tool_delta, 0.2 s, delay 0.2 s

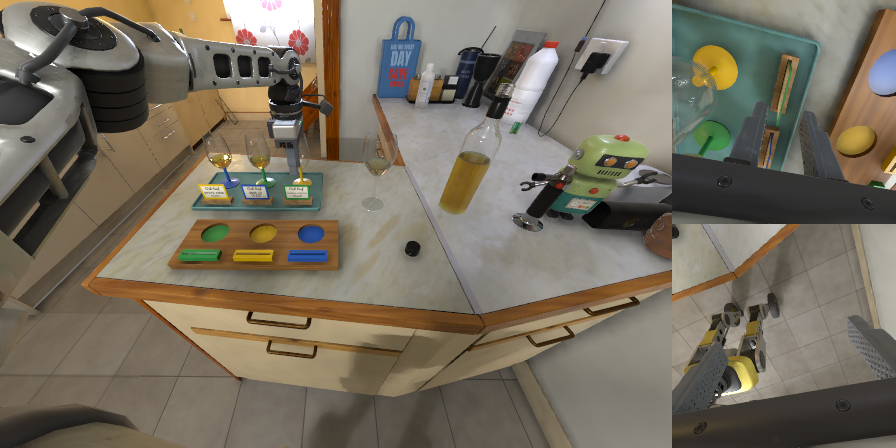R 394 4 113, 0 100 0, 98 0 -20, 110. L -104 287 510, 0 100 0, -1 0 -100, 30. Base. Head 12 44. Camera 406, 0 69 72, 100 0 0

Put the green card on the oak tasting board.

R500500500 L498500518500500500497 B500500500
